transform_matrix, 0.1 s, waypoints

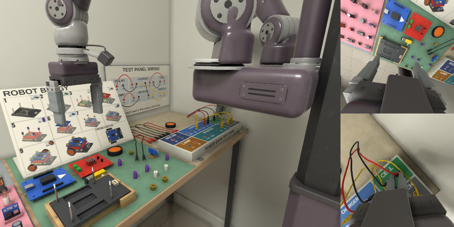R 361 -350 78, 38 -20 -90, -47 -88 0, 11. L 309 400 233, 1 0 -100, 30 -95 0, 94. Base. Camera -158 550 358, 68 -68 -27, -70 -71 1
right matrix: 0.794 -0.472 0.384 0.361 -0.425 -0.882 -0.205 -0.350 0.435 -0.001 -0.900 0.078; gripper: 0.011
left matrix: 0.954 0.301 0.006 0.309 0.301 -0.954 0.002 0.400 0.006 -0.001 -1.000 0.233; gripper: 0.094
base: 0.000 0.000 0.000

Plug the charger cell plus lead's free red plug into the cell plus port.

right matrix: 0.794 -0.472 0.383 0.361 -0.426 -0.882 -0.204 -0.350 0.434 -0.001 -0.901 0.069; gripper: 0.009
left matrix: 0.954 0.301 0.006 0.309 0.301 -0.954 0.002 0.401 0.006 0.000 -1.000 0.233
base: 0.000 -0.001 0.000
